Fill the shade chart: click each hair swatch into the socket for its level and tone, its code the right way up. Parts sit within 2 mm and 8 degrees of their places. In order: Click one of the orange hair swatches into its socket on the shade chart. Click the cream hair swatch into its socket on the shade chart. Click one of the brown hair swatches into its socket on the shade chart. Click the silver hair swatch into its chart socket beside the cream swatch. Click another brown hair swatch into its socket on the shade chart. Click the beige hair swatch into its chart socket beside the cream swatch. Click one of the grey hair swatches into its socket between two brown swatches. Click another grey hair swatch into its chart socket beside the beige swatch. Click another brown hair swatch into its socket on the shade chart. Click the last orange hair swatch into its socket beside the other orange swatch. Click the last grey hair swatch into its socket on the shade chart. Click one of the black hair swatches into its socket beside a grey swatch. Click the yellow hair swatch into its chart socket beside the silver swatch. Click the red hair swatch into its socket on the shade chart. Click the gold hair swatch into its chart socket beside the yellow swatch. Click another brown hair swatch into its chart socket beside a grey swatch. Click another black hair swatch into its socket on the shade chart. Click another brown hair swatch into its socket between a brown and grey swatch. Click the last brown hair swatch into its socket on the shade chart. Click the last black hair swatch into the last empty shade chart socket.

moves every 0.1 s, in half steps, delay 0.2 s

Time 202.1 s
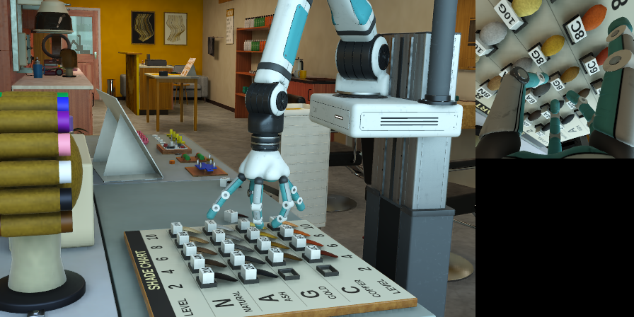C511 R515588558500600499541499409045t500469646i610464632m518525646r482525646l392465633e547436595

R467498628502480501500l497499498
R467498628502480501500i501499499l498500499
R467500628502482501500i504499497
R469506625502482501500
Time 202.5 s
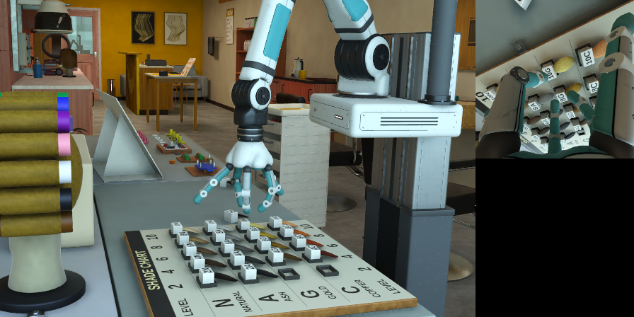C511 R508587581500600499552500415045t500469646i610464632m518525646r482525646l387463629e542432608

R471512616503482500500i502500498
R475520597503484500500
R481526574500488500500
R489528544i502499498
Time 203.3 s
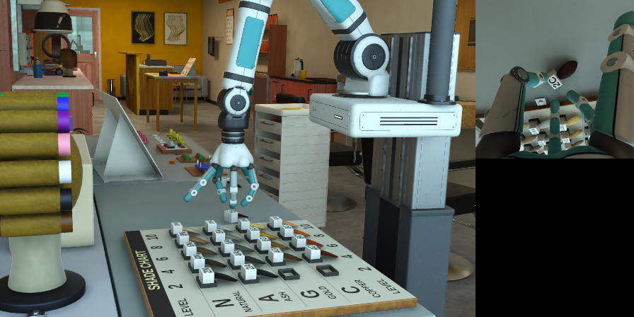C511 R500595611500600500565500424045t500469646i612464630m518525646r482525646l387464629e529435622

hold
Ri501500499
hold
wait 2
R502500501
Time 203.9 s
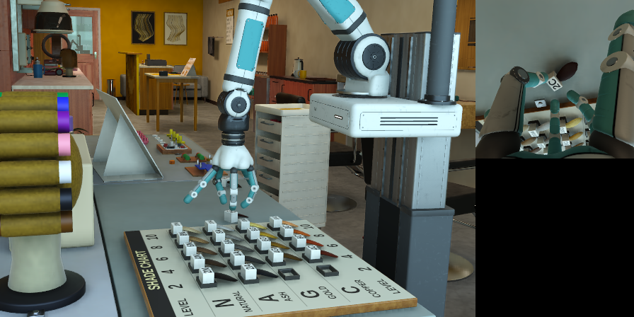C511 R500596612500600500565500424045t500469646i611464631m518525646r482525646l387464629e529436622

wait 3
R500506503
R500514503500502500500t500501500m499499500r500499500
R500522503t500505500m497496500r503496500
R502524501t500508500m495493500r505493500
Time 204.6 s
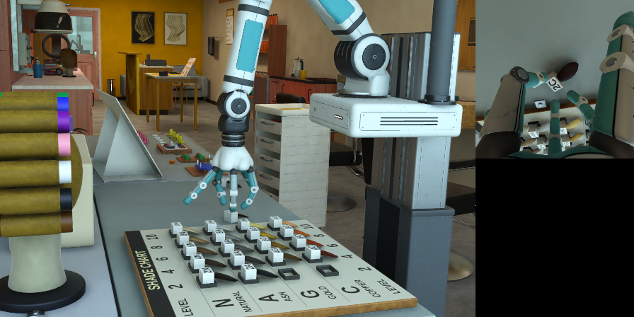C511 R500598612500600500564500423045t500470646i611464631m518524647r482524646l387464629e527437621

R502520501t500505500m497496500r503496500
R502510501t500504500m497496500r503496500
R502504504t500501500m499499500r500499500
Rt500512494i499500500m493491495r506491495l502500502
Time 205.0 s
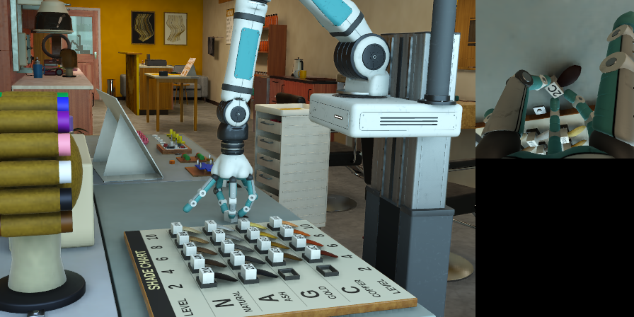C511 R500602611500600500564500423032t500476646i611464631m514520647r486520647l387464629e524440620

Rt500522486i497501503m488483488r512483488l505501504
R502498501t500528481i495502505m485478484r516479484l508502506
R502492501i494502505r516479484l506502505
R502482501t500527482i494502504m485478484l506502505
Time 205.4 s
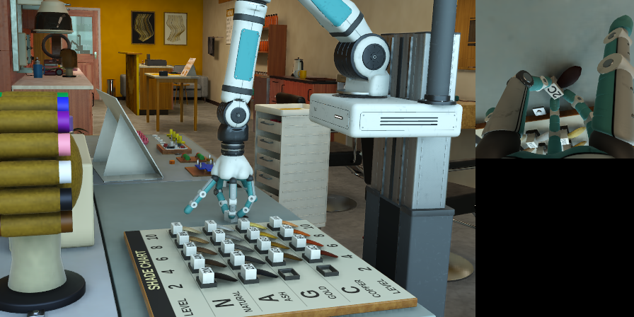C511 R500602612500600500564500423028t500479645i607465634m513518646r487518645l392465633e524441620

R504468498i495502504r515478484l506502504
R507456491i496501503l506502504
R515448474500504500500i495502503l506502504
R527450452500506500500i498501501l507502504
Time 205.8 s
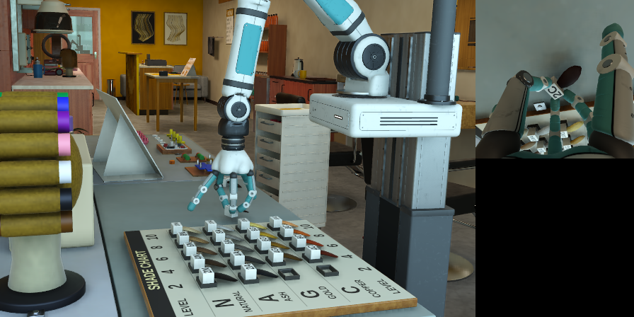C511 R501596610500600500564500423028t500479645i602467639m513518646r488518645l399467639e529436621

R539462427500510500500
R547476407498512499500i497501502l506502504
R552488396498512499500i495501503l506502503
R556496392498512499500
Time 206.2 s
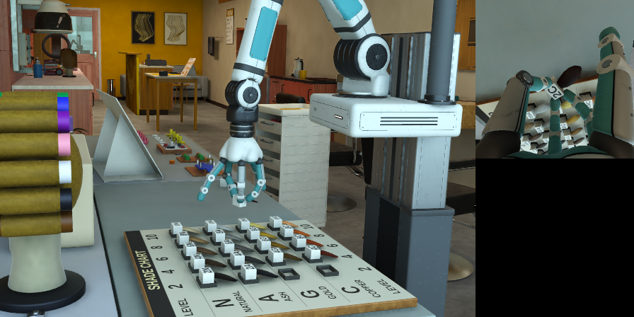C511 R508588596500600500559501419028t500479645i598468641m513518646r488518645l406469643e540430614

R557500390498514499500l502501501
R557500390498514499500l501500500
R558500388498514499500
R557498387497514500500
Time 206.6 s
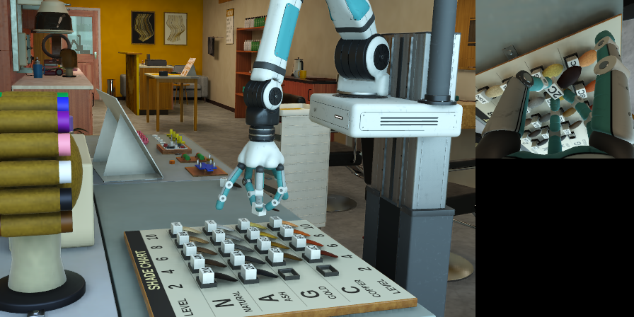C511 R520588572500600501551501414028t500479645i594469643m513518646r488518645l410471645e548432602

R556498389497514500500
R557500390498514499500
R557500390498514499500
R556500389498514499500
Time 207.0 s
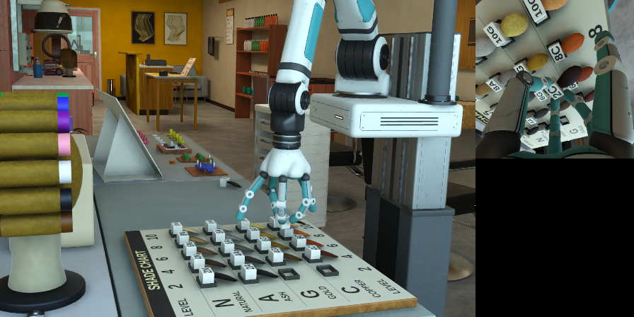C511 R533588545500600501540501408028t500479645i594469643m513518646r488518645l411471645e556435590

R555504393498512499500
R551508401498512499500
R542514419498510499500
R531520440498508499500
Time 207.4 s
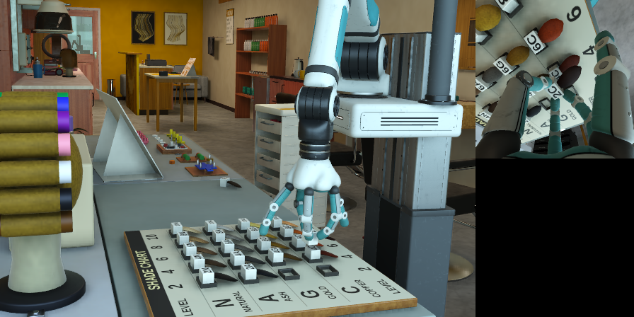C511 R544589522500600501531501405028t500479645i594469643m513518646r488518645l411471645e562442579

R517520465
R508516483497502500500
R504510495
R502506501
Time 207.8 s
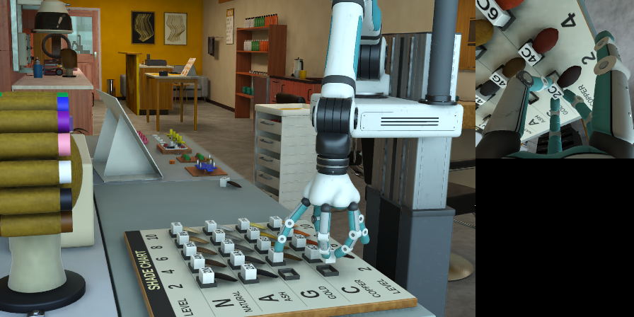C511 R548593515500600500528500404027t500479645i594469643m513518646r488518645l411471645e564448573

hold
Ri499501500m485477483r514478484
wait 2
R502502501i497501501
R502506501
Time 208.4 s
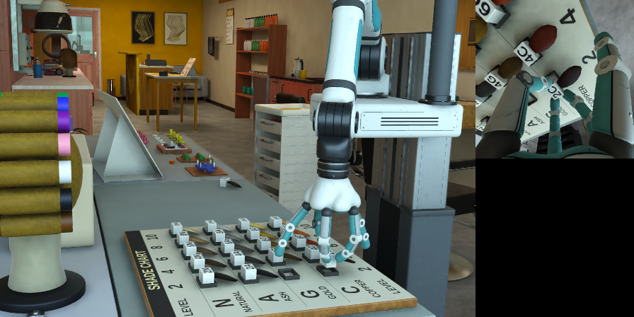C511 R548594515500600500528500404027t500479645i593470644m513518645r487518645l411471645e564449573

R502510501
R500510503
R500512503
R500514503
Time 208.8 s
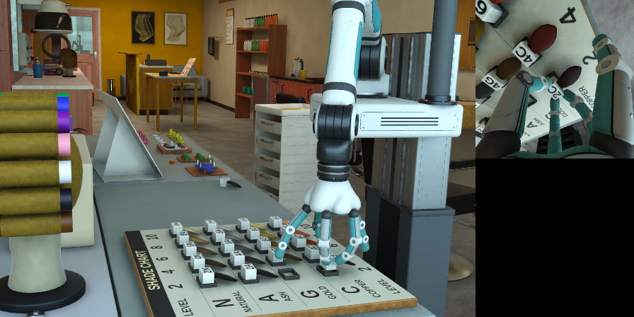C511 R548596515500600500528500404027t500479645i590471644m513518645r487518645l411471645e564450572

R500518503
R500518503
R500526503
R500530503t500527482i499500501m485479485r515479485
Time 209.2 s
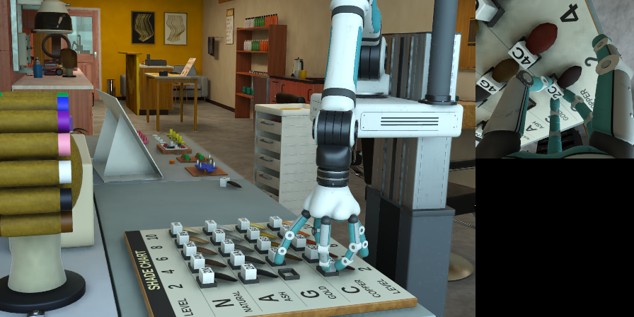C511 R548598515500600499528499404027t500479645i590471644m513518645r487518645l411471645e564452571

R502532504
hold
R502522504
R502512504
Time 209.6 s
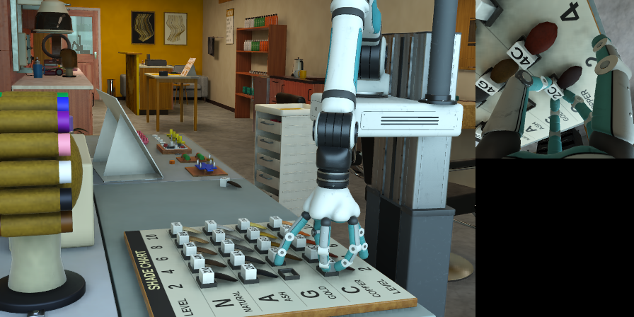C511 R548599515500600499528499404026t500478644i590471645m512517644r488517644l411471645e564453570

R502504504
R502498504
R502496504
R500496503
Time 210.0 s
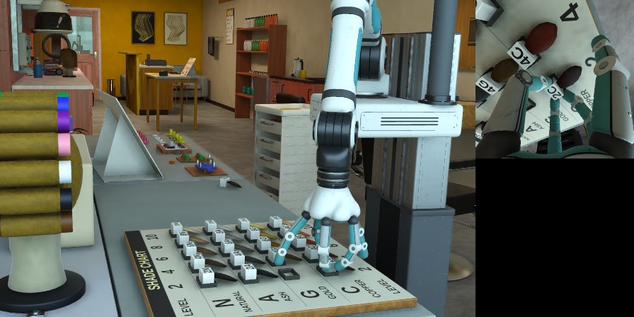C511 R548598515500600500528500404027t500478644i589471645m512517645r488517645l411471645e564452571

R500496503500502500500
hold
R500496503500500500500
hold
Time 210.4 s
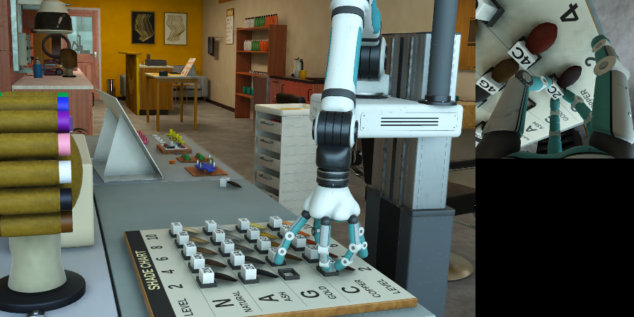C511 R548598515500600500528500404027t500478644i589471645m512518645r488518645l411471645e564452571

hold
hold
R503494502
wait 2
R500496503t500515492m492488493r508488493
R500498503t500499500m500499500r500499500
Rm500501500r500501500
R502496504r500501500
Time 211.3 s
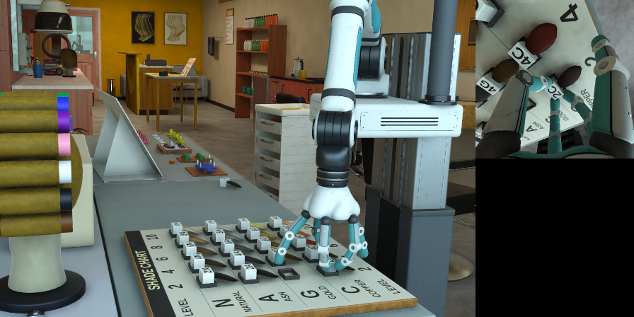C511 R548598515500600500528500404028t500478645i589471645m513518645r487518645l411471645e564451571

R502492504t500500499m500500499r500500499
R500488503m500500499r500500499
R498476509t500497499m502502499r499502499
R494466521500502500500t500499500m501501499r499501499
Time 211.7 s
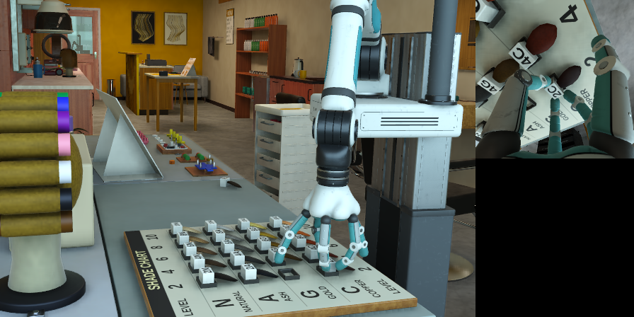C511 R548597515500600500528500404033t500476645i589471645m514520646r486520646l411471645e564451572

R484462543500504500500t500497501i504499498m503503500r497503500l496499498
R474464566500506500500t500497501i513496492m503503501r497503501l486496492
R465474592500510500500t500496501i513496492m503503501r497503501l484495491
R460484608500512500500t500496501i513496492m502502501l487496491
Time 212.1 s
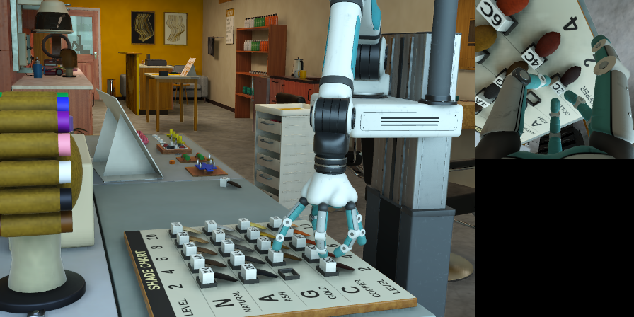C511 R545591521500600500526500403038t500474645i591471645m516522645r484522645l409470644e563443578

R456492615500512500500i511496492r499502501l489497492
R455496617502512501500i510497492m501501501l492497493
R455498617502512501500t500499501l494498495
R457498618502512501500l497499497
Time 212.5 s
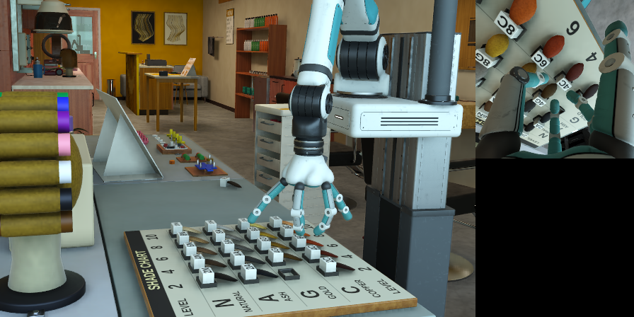C511 R535588547500600500517500401045t500469646i608465633m518525646r482525646l391465632e557435590

R458498619500512500500i502499498
R461498619500512500500
R461498619502512501500
R461500619502512501500
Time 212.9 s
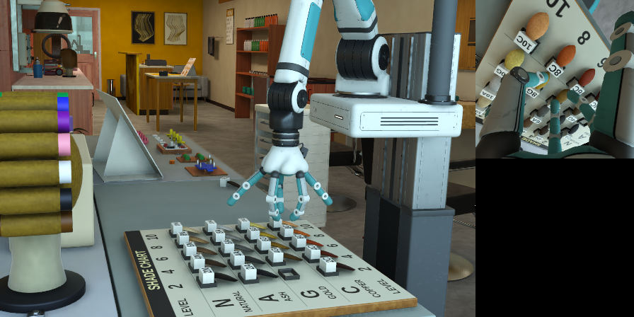C511 R527588569500600499509499400046t500469647i612464630m518525647r482525646l388464630e550430601

R461500619502512501500
R464498622502512501500
R464498622502512501500
R467498621502512501500
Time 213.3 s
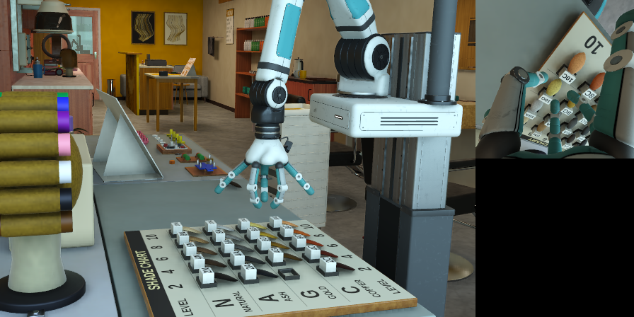C511 R518588594500600499500499400046t500469647i613463629m518525647r482525646l388464629e544428615

R467500621502512501500
R469500622502512501500
R470498624503512500500
R470498624503510500500
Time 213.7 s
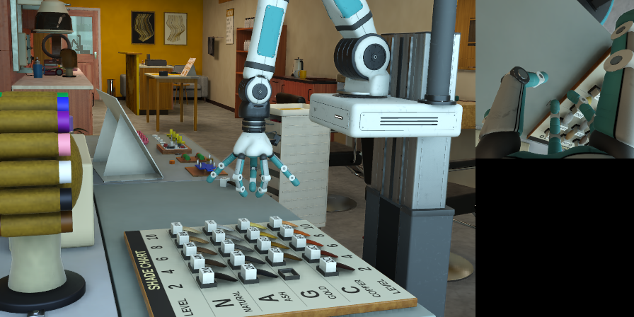C511 R511588619500600499491499400046t500469647i613463629m518525647r482525646l388464629e538427630

R472498625502510501500
R475500624502512501500
R475500624503512500500
R475498624503512500500
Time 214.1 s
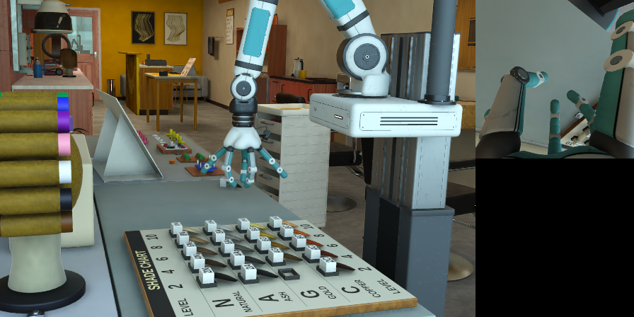C511 R505588645500600499483499401046t500469647i613463629m518525647r482525646l388464629e536428646

R476498626502512501500
R478500627502512501500
R476500626503512500500
R477500624501512498500
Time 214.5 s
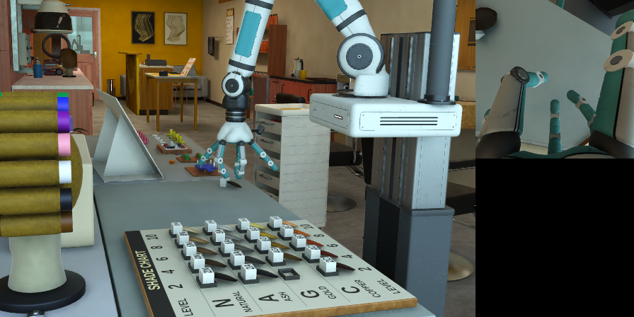C511 R500588672500600499474499403046t500469647i613463629m518525647r482525646l388464629e536431661

R480504621500512500500
R483512613502512501500
R486520593503508500500
R489526567503506500500
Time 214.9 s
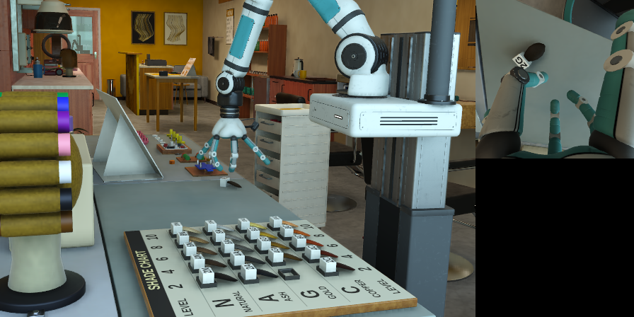C511 R496589698500600499466499406046t500469647i613463629m518525647r482525646l388464629e535437674

R493528538
R498524519502502501500
R499514507
R502506501
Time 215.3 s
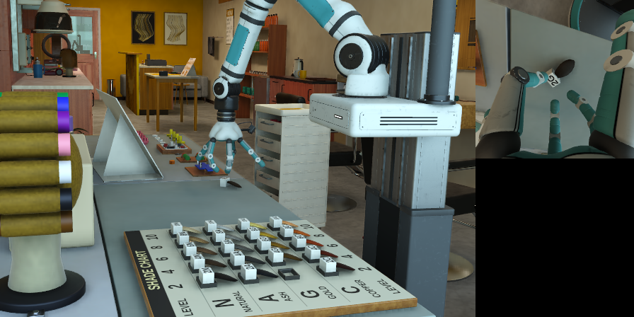C511 R494594711500600500462500408046t500469647i613463629m518525647r482525646l388464629e532443681

hold
hold
hold
hold
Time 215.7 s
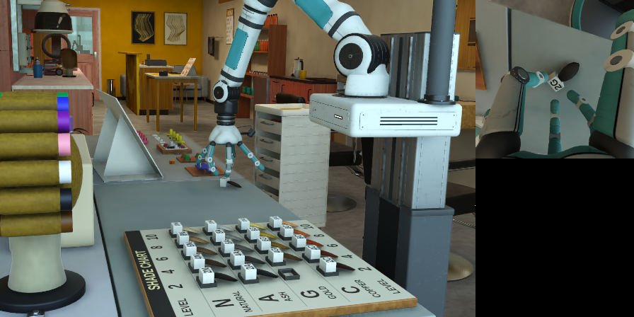C511 R494596711500600500462500408046t500469647i613463629m518525647r482525646l388464629e532444681

hold
R502498497
R504498495
R502498497
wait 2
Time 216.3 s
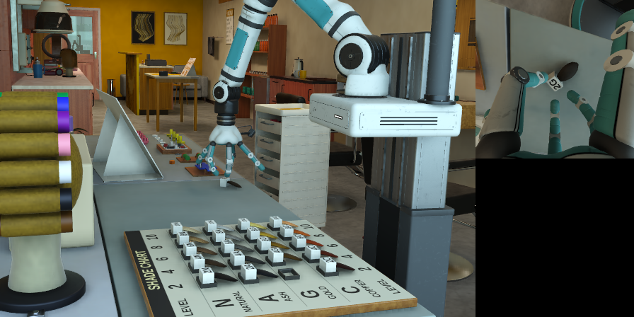C511 R494596711500600500462500408046t500469647i613463629m518525647r482525646l388464629e532443681

R501506498
R501514498t500502500m499499500r501499500
R503522500t500506500m497496500r503496500
R503524500t500509500m495493500r505493500
R503518500t500505500m497496500r503496500
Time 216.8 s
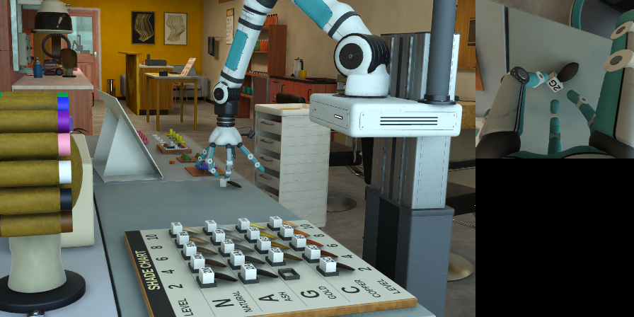C511 R494598711500600500462500408045t500470647i613463629m518525647r482525646l388464629e530446682

R501512498t500506500m497495500r503496500
Rt500506498m497496498r502496498
Rt500517491i496501503m491487493r509487493l503501503
Rt500526483i494502505m485481486r514481487l506502505
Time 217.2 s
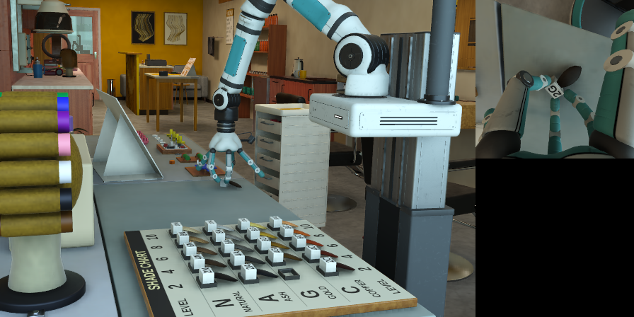C511 R494602711500600500462500408031t500477647i613463629m514519647r486520647l388464629e529448683

Rt500524485i494502505m487482488r513482488l506502505
R503492500t500522486i494502505m488483488r512483488l506502505
R503482500t500521487i494502505r511483489l506502505
R502466494i494502504l506502504
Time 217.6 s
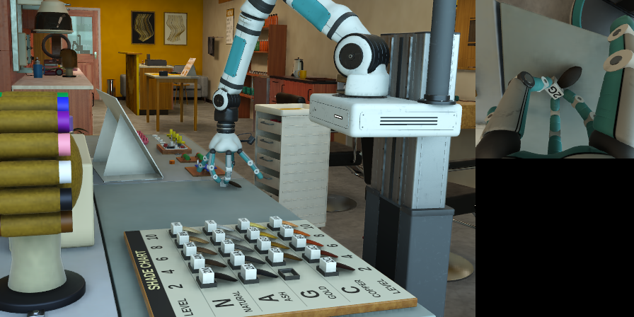C511 R494602711500600500462500408028t500479646i607465634m513519646r487519646l393465634e529447683

R503454487i494502504l506502504
R508448466500496500500t500522486i494502504r512483488l506502504
R513450444500494500500i493502504l507502504
R516462417500492500500i493502504l507502504
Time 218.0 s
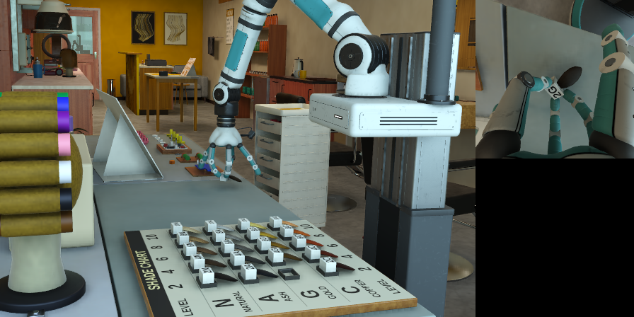C511 R494595709500600500462500408028t500479646i600467639m513519646r487518646l400468639e533441679

R519476393500490500500i494502503m488482488l507502504
R522488380498488499500t500523486i495502503m487482488r512482488l506502503
R523496376498488499500
R524500374500488500500
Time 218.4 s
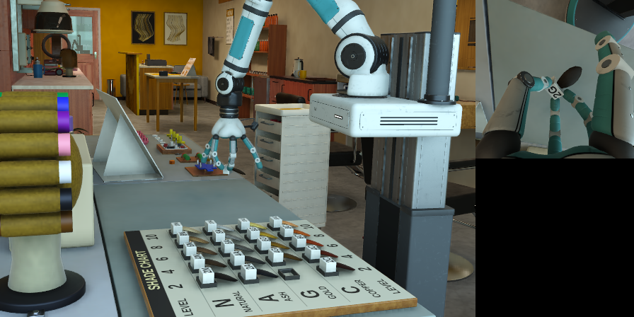C511 R497588690500600501468500405028t500479646i592470644m513518646r487518646l408470644e536433666

R524500374500488500500
R525498376497488500500
R523498376497488500500
R524500374497488500500
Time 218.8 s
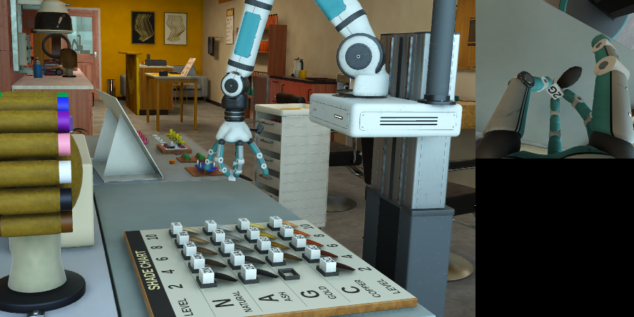C511 R502588659500600501478501402028t500479646i590471645m513519646r487518646l411471645e536429652

R522500373497488500500
R523498376498488499500
R523498376500488500500
R524500374497488500500
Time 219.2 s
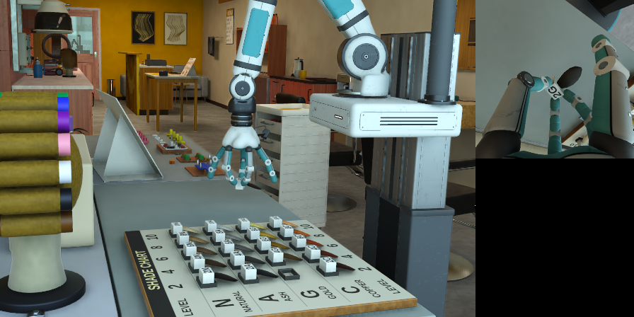C511 R507588636500600500486500401028t500479646i590471645m513519646r487518646l411471645e537428636

R524500374497488500500
R523500376497488500500
R521498375498488499500
R521498375498486499500
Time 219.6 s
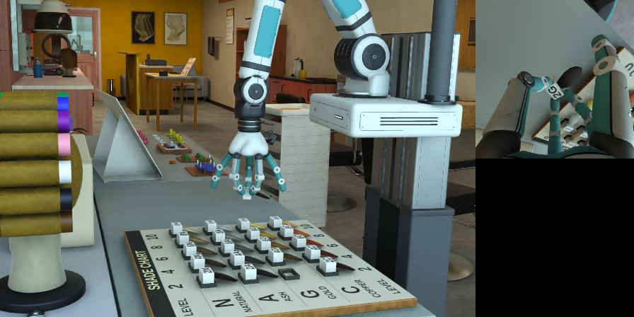C511 R511588609500600501495501400028t500479646i590471645m513519646r487518646l411471645e541428619

R521498375497486500500
R523500376497488500500
R521500375498488499500
R521498375498488499500
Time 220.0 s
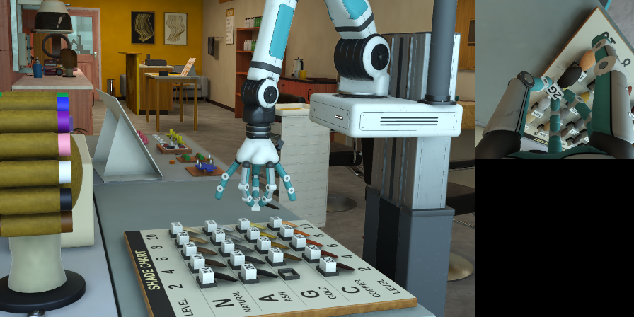C511 R516588582499600501504501400028t500479646i590471645m513519646r487518646l411471645e546431605

R521498375498488499500
R521498375497488500500
R523498376497488500500
R523498376498488499500
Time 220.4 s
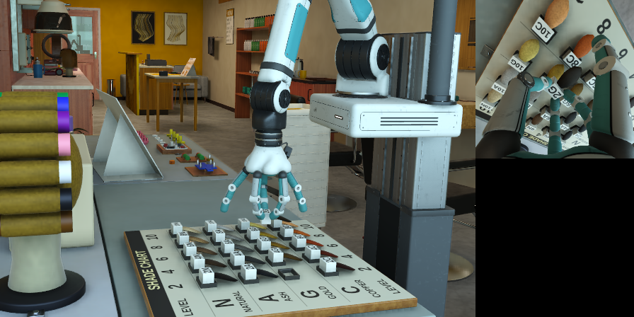C511 R521588555500600501513501401028t500479646i590471645m513519646r487518646l411471645e550436592

R521500377498488499500
R520504382497488500500
R522508390497488500500
R518514411498490499500
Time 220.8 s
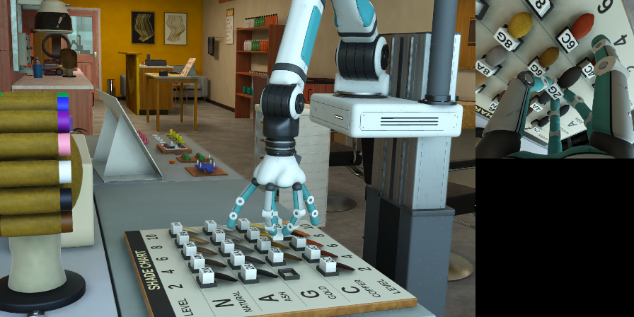C511 R525588528500600501522501402028t500479646i590471645m513519646r487518646l411471645e554445581

R514518433498494499500
R508518461
R505516484497498500500t500522486m488482488r513483488
R502510497
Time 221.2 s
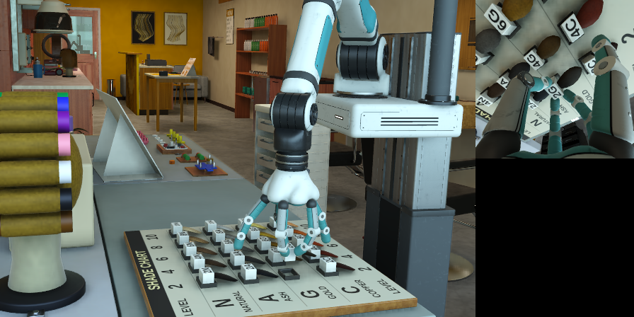C511 R529592510500600501528501404028t500479646i590471645m513519646r487518646l411471645e555453573

R500504500
hold
hold
hold
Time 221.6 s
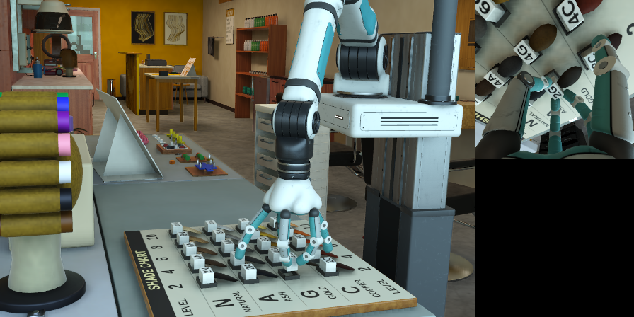C511 R529594509500600500528500404028t500479646i590471645m513518646r488519646l411471645e555455572

hold
R502498504t500523485m488481487
R502498507
hold
Rm487481486r512481487
Rt500524485
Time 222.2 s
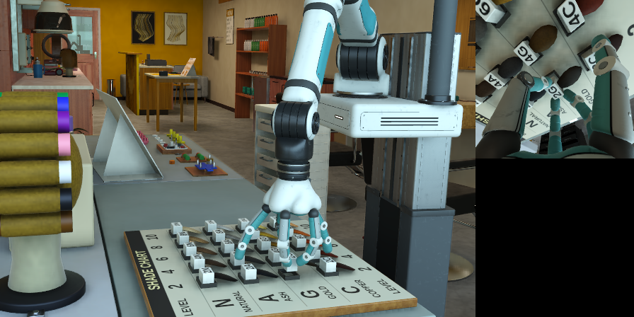C511 R529594509500600500528500404028t500479645i590471645m514518646r488519646l411471645e555455572

Rm486481486r513481487
Rt500525484m486480486
R500500503
R500504503500502500500
R500508503
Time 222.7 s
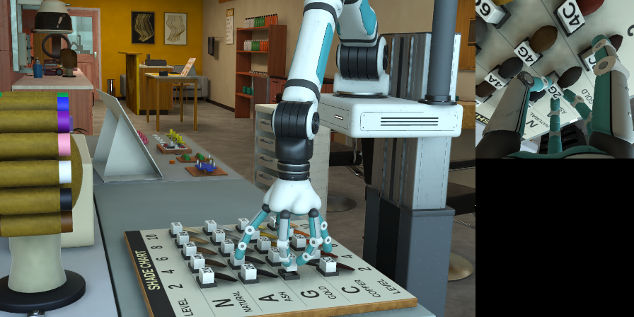C511 R529594509500600500528500404028t500479646i590471645m513518646r487518646l411471645e555455572

R502510501
R502512501
R502514501
R500516503
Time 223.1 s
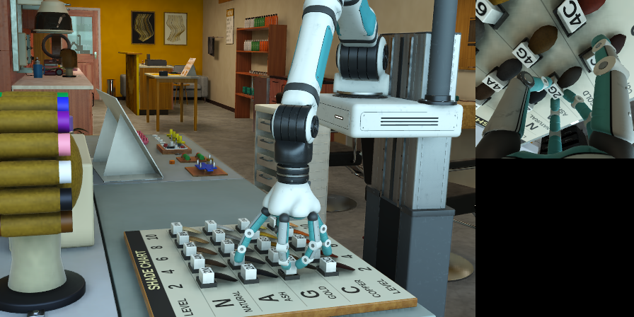C511 R528597509500600500527500404028t500479646i590471645m513518646r487518646l411471645e554457571

R500518503
R502526504
R502532504t500526483m485480486r513480486
R502532504t500528481m485479485r514479485
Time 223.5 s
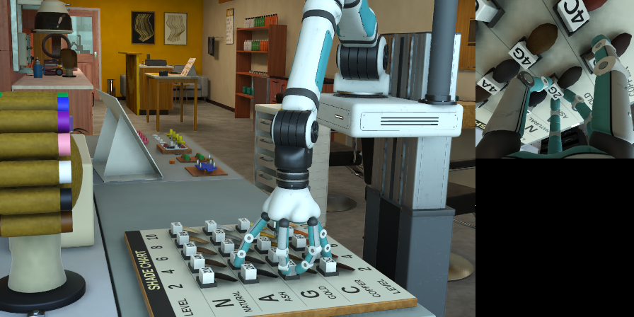C511 R528598509500600499527500404027t500479645i590471645m513518645r488518645l411471645e554458570

R502532504m484479485
R501524506
R501512506
R501504506
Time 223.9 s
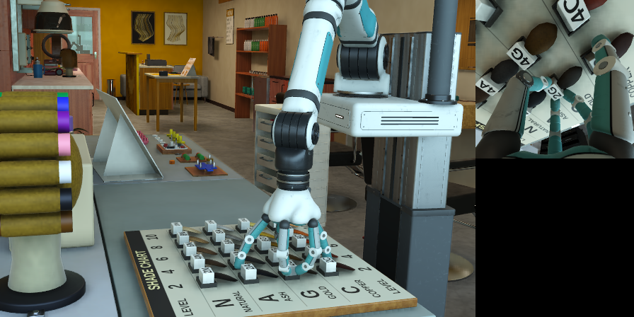C511 R529599509500600499527500404027t500478645i590471645m513517644r488518644l411471645e554458570

R501496506
R501494506
R500494503
hold
